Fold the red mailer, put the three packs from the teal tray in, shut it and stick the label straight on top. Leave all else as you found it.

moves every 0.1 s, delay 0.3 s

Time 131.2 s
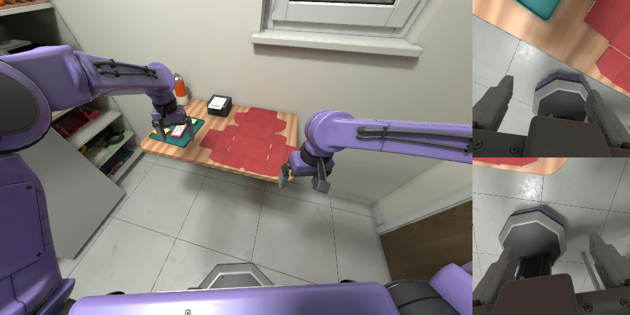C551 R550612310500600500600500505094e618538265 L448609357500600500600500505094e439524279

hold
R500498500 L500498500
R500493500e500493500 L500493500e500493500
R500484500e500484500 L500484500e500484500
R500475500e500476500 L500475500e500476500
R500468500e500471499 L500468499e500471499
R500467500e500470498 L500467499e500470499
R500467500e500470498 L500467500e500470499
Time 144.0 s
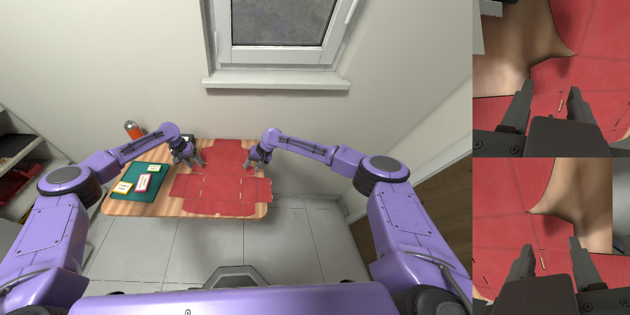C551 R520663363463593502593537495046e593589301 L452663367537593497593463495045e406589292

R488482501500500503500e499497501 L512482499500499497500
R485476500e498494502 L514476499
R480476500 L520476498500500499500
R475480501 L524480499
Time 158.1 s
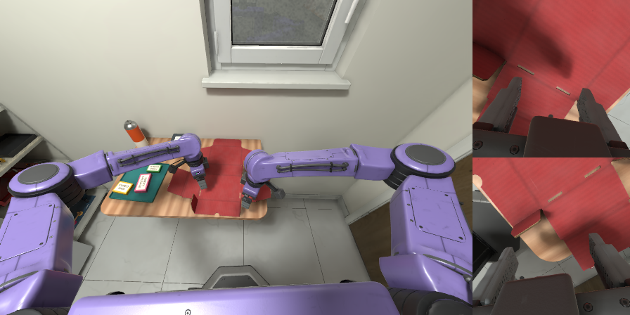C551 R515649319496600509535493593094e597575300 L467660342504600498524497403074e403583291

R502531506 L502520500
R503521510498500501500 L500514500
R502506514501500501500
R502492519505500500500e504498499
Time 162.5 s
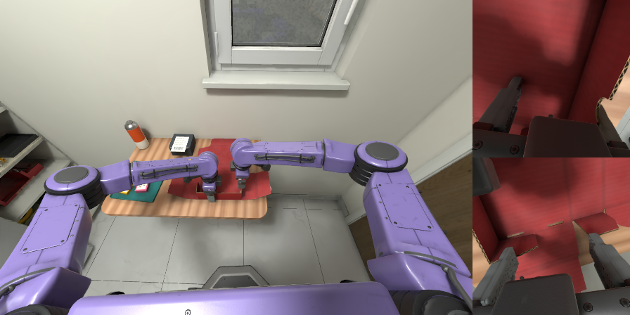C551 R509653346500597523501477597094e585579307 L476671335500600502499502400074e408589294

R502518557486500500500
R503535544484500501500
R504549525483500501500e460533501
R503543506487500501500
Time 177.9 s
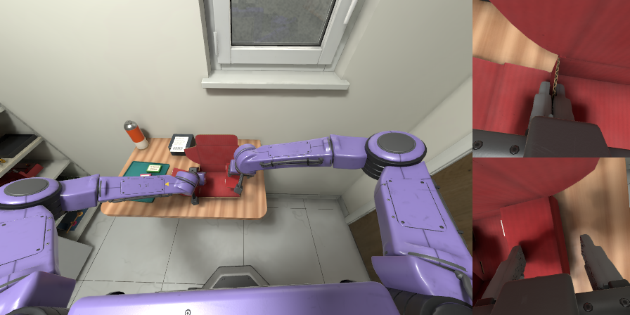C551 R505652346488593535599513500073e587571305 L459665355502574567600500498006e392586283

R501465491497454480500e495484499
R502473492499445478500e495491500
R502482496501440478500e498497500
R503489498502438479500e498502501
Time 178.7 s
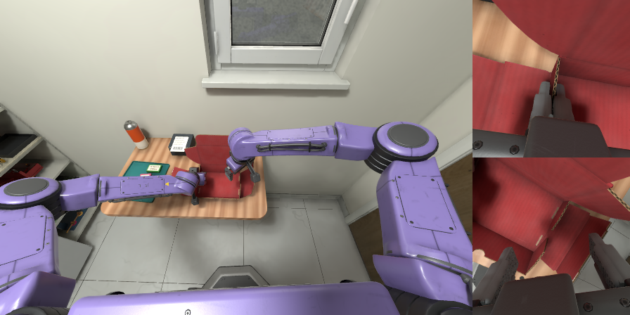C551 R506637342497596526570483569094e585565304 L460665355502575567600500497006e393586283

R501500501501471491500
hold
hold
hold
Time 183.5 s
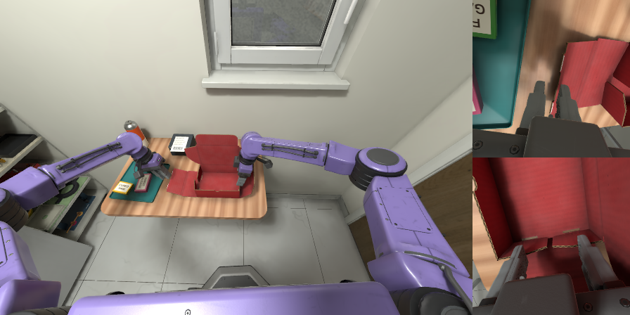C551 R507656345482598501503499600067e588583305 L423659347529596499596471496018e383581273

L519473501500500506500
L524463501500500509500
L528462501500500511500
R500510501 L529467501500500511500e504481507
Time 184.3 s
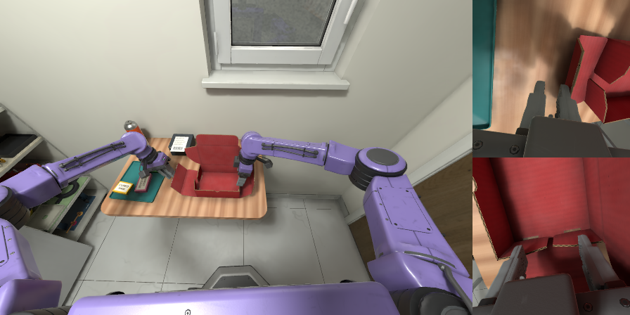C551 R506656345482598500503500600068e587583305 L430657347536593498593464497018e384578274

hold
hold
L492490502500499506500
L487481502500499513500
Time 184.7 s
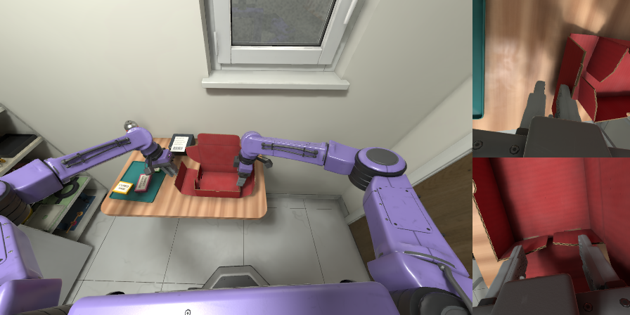C551 R506656345482598500503501600068e587583305 L435652347529596499596471497018e385577276

L499484502501499516500
L520495501501499516500
L537509500500500514500e523492524
L544520499500500512500e528497528
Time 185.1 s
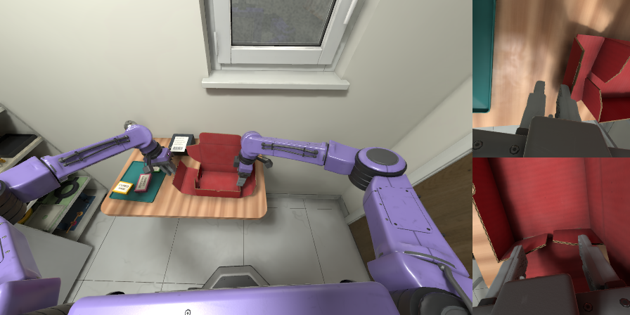C551 R507656345482598500503501600068e587583305 L433649347522597499597478497018e385575275

L539536499500500511500e529509528
L531548499500500509500
L528543499
L529528500
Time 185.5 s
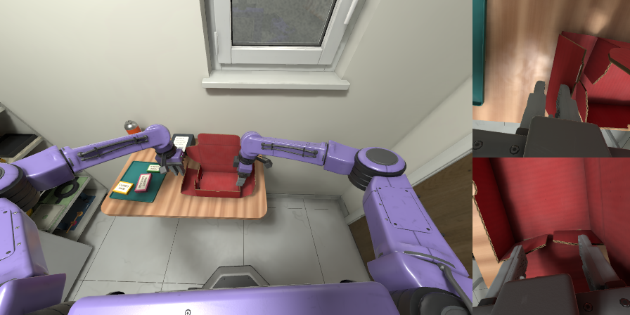C551 R506656345482598500503501600068e587584305 L443651347507600500600493498018e391571282

L523513500
L513503501
L491485503500500496500
L469470505499500491500e470495477
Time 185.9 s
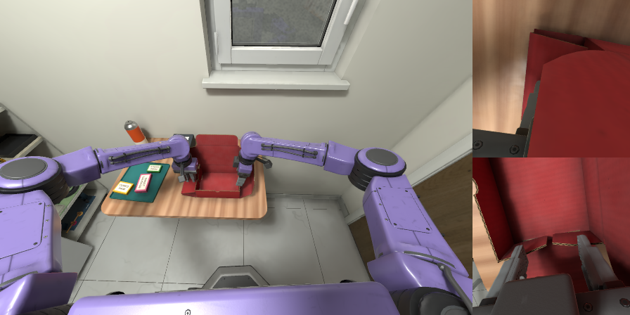C551 R506656345482598501503500600066e587584305 L452663346501600500600499498018e399575289

L448467506499500487500e458497465
L433476505499500485500e455504458
L425488505499500485500e460508458
L426495504499500486500e468509463
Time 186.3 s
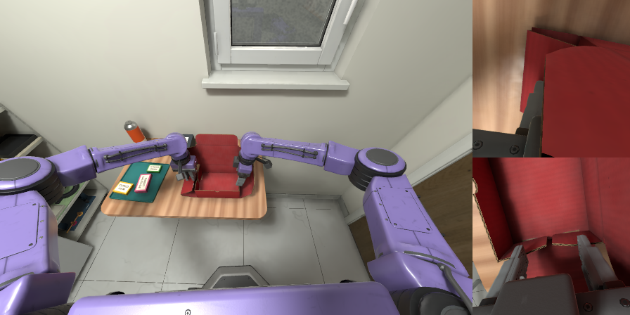C551 R506657346481598501503499600066e587584305 L449658346506600500600494498018e397574288

L445498503500500490500e479509475
L468500502e489504485
L488500502500500498500
hold
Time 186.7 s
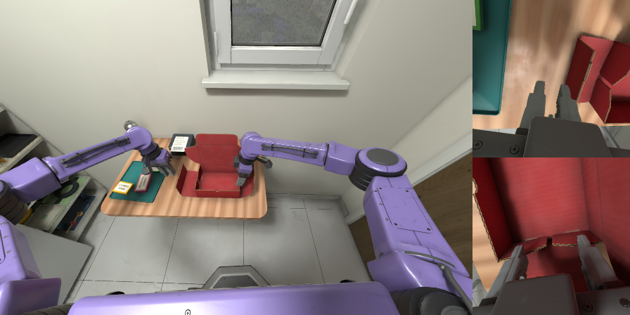C551 R506656346482598502503499600066e588584305 L427653347522598499598478498018e385575275

hold
hold
L516493501500500504510
L531486500500500508500
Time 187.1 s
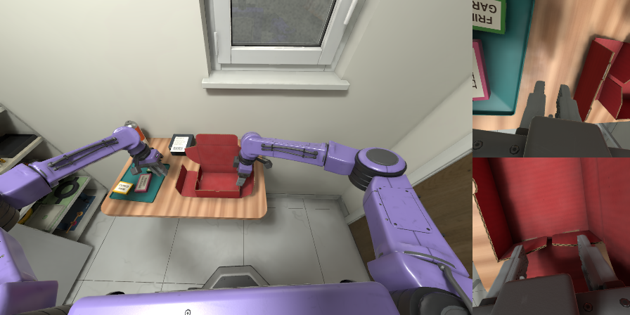C551 R506656346481598502503499600066e587584305 L421653347525597499597475498018e382577272

L546488500500500510500
L550498500500500510500e519490522
L540517500e518502521
L526531501e514509516
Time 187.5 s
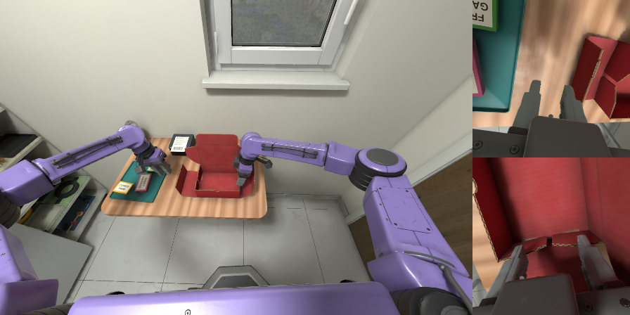C551 R506656346482598502503499600066e588584305 L427650347520598499598480498028e383575273

L512529501e507511508
L505519501
hold
hold
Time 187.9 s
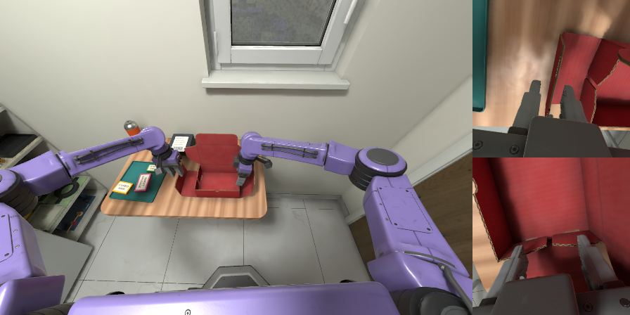C551 R506656346481598502503499600066e587583305 L439654347513599499599487498028e388573280

L500502502
hold
hold
L500501502500500500472
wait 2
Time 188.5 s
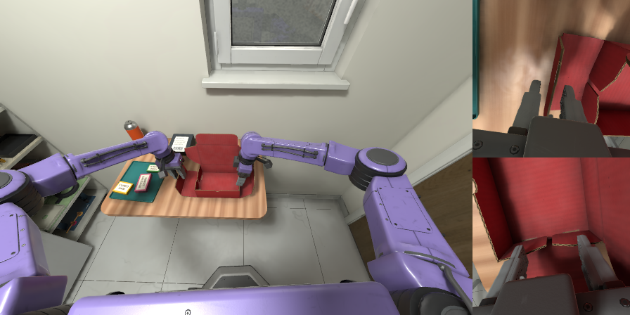C551 R506656346481598502503499600066e587584305 L439657347513599500599487498028e389576281

hold
hold
hold
L501496501
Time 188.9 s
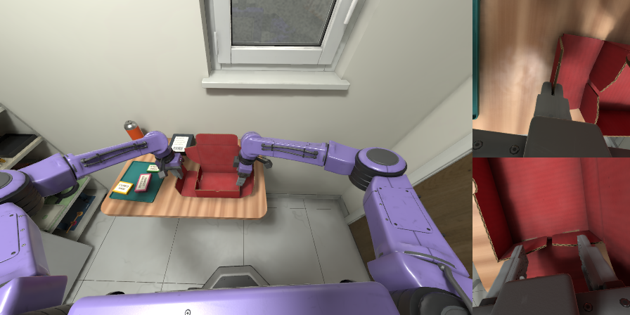C551 R506656346481598502503499600066e587584305 L439657347513599500599487498002e389576281

L504488501
L507481501500500499500
L511477501
L514476501500500498500
L518477501
L522480501500500497500
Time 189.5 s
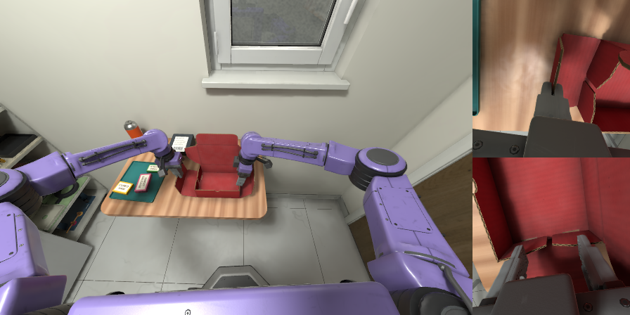C551 R506656346482598502503499600066e587583305 L440654347513599500599487498002e389574281

L525483501e506497506
L528487501500500496500e507499507
L530490501
L527494501
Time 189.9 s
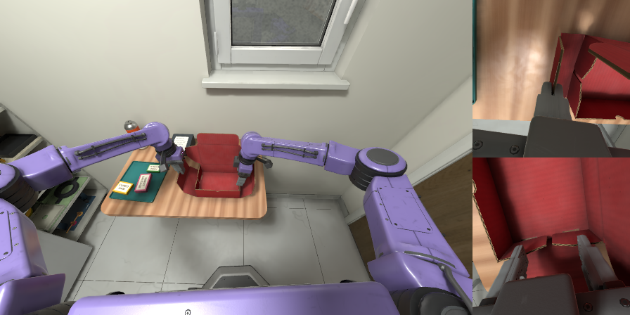C551 R506656346482598502503499600066e588583305 L445647347514599500599486498002e390570281

hold
L510499502
hold
hold
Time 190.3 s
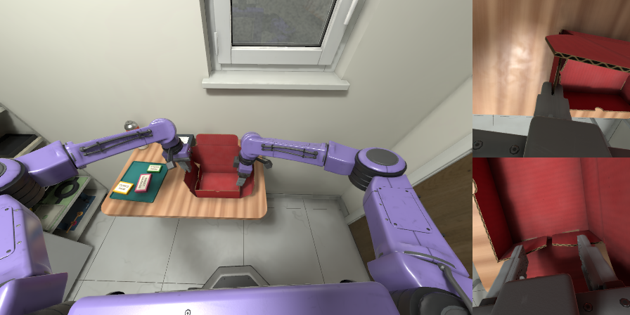C551 R506657346482598502503499600066e588584305 L453643346516599500599484498002e393570284

hold
L501498502500500499540
L500493502500500499540
L492483502500500501540
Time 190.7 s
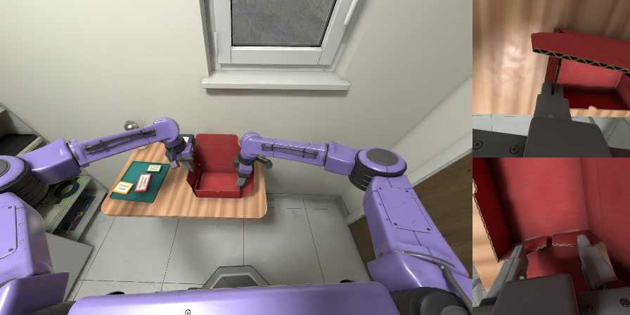C551 R506656346482598502503499600066e588584305 L455643346517599499599483498002e394569284

L480476502500500503532
L460480503e484493483
L443490503e478501478
L429501504499500501500e474508473
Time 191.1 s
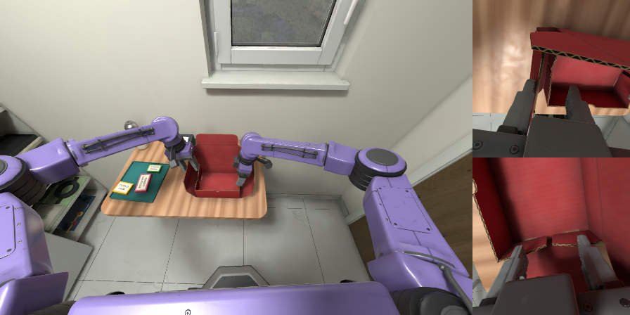C551 R506656346482598502503499600066e587584305 L455641346517598500598483498046e393569284

L427507503e476510474
L446507503
L469505502
hold
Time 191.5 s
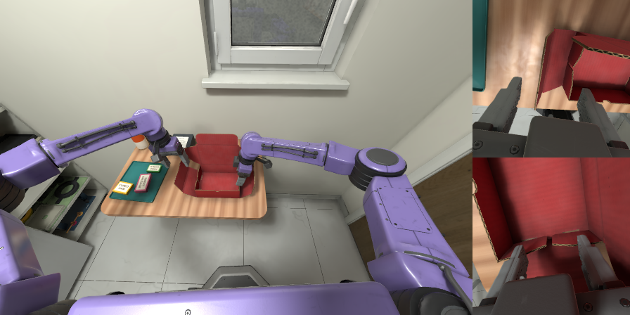C551 R506656346481598502503499600066e587584305 L443635347515599500599485498074e387567278

hold
hold
hold
L499526502500500497500
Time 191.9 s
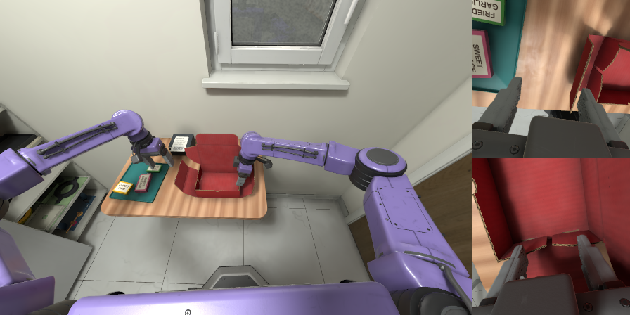C551 R506656346482598502503499600066e588583305 L426637347515599499599485498074e383569273

L498547502500500494500
L503553501500500492500
L512540501500500492500
L522519501500500494500e503511505
L530504501500500496500
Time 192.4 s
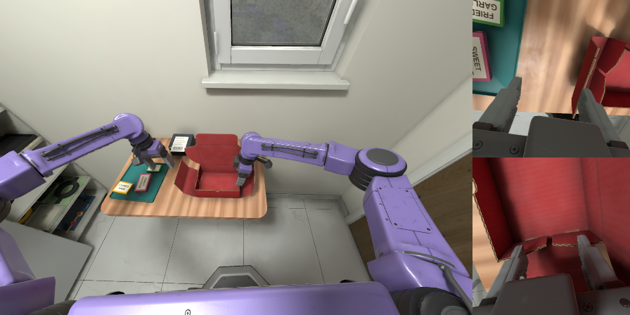C551 R506656346481598502503499600066e587584305 L426642347517599499599483498074e383571273

L540495501
L548492500
L552494500
L552499500e517498518
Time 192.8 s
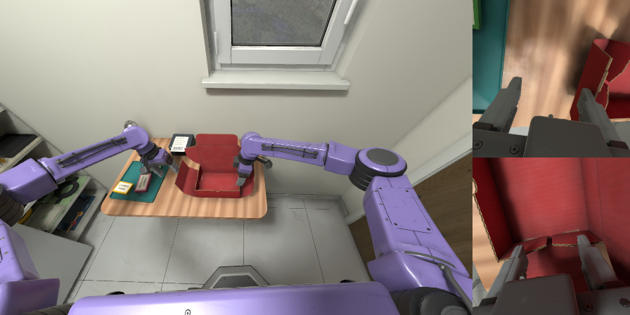C551 R506656346482598502503499600066e588583305 L430652347524597499597476498074e384575274

L548506500500500502500
L545511501501500504500
L539515504508500507500
L532517508516499509500e516498514
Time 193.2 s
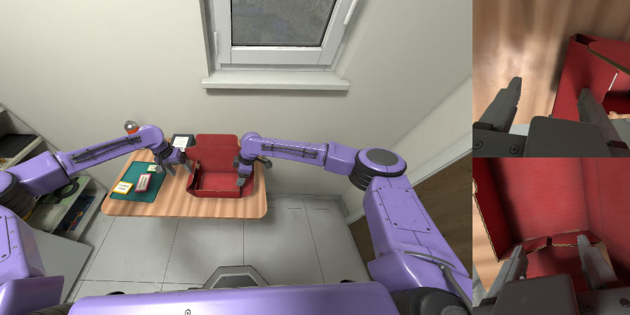C551 R506656346481598502503499600066e587584305 L446649347525597500597475498074e388573280

L521520513526498511500e507499506
L512522515533498511500e502502502
L501523517538497510500e497508498
L492523517539497508500e491516494
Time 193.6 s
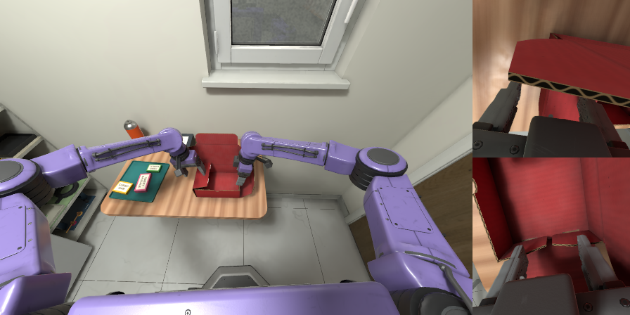C551 R506656346481598502503499600066e587583305 L459652347518598506598482497074e395572286

L482520515536497506500
L475518513531497504500
L484516509521498503500
L496515506512499502500
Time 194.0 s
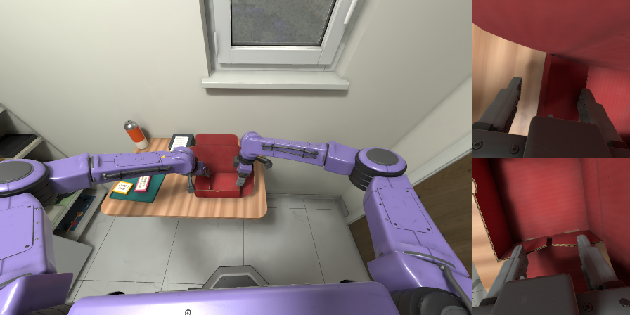C551 R506656346481598502503499600066e587584305 L460660352506591542600495496074e395575286

L506517504
L507519503
L504517502
L503515502
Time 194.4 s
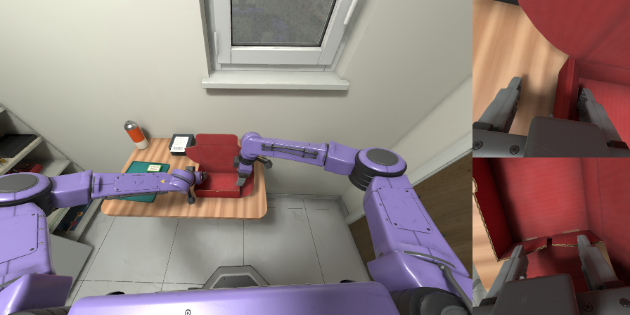C551 R506656346482598502503499600066e588584305 L456665355502576565600499498074e392581283

L502505502
L503494502
L503492502
hold
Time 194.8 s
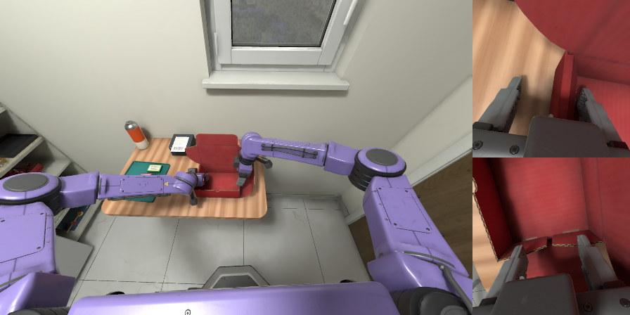C551 R506657346482598502503499600066e587584305 L458668355502576565600499498074e393583285

hold
hold
hold
hold
